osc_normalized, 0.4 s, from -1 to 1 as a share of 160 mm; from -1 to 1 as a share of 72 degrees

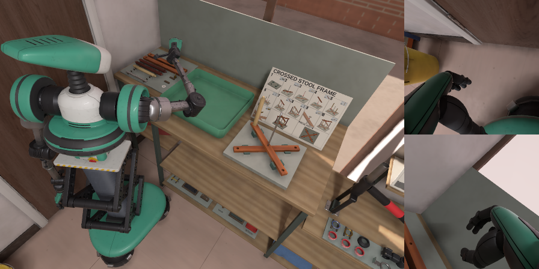R 730 -249 1045, 71 -4 -71, 70 18 69, 36, tips 15 21 124, 24 72 125, 6 72 125, -10 40 66, -21 39 59. L -5 334 320, 5 -47 -88, 40 -80 45, 96, tips 15 12 123, 21 -106 124, 4 -106 125, -13 -107 122, -28 -104 102. Base. Camera -648 -496 1829, 66 1 -75, 9 -99 6

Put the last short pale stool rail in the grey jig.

[0.000, 0.000, 0.000, 0.000, 0.000, 0.000, 0.24, 0.000, 0.000, 0.000, 0.000, 0.000, 0.000, 0.000, 0.000, 0.000, 0.000, 0.000, 0.000, 0.000, 0.000, 0.000, 0.000, 0.000, 0.000, 0.000, 0.000, 0.000, -1.00, 0.000, 0.000, 0.000, 0.000, 0.000, 0.000, 0.000, 0.000, 0.000, 0.000, 0.000, 0.000, 0.000, 0.000, 0.000, 0.083, 0.114, 0.052]
